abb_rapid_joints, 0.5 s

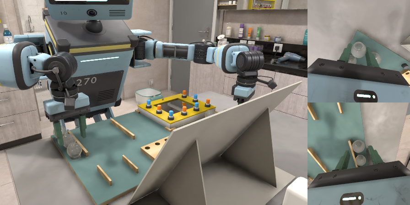R joints 135 48 -101 109 99 -87 55, 491 -229 81, 0 0 -100, 9 -100 0, 57. L joints 118 41 -82 63 85 -95 41, 640 366 54, 0 0 -100, 34 -94 0, 42. Torso joints 356. Base. Camera 1111 -360 420, -77 52 -37, 56 83 0
T_ROB_R: MoveAbsJ [134.9,48.2,-100.7,109.4,98.8,-86.7,54.9], vmax, fine, tool0;
T_ROB_R: g_MoveTo 56.6;
T_ROB_L: MoveAbsJ [118.3,41.2,-82.3,62.8,85.3,-94.7,41.3], vmax, fine, tool0;
T_ROB_L: g_MoveTo 41.9;
Set_torso [356.2];
Set_base [0.0,0.0,0.0];

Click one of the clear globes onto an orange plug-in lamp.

T_ROB_R: MoveAbsJ [134.7,48.2,-100.8,109.3,98.7,-86.5,54.8], vmax, fine, tool0;
T_ROB_L: MoveAbsJ [123.0,52.2,-80.1,85.6,90.3,-102.0,53.4], vmax, fine, tool0;
T_ROB_L: g_MoveTo 30.6;
Set_torso [357.4];
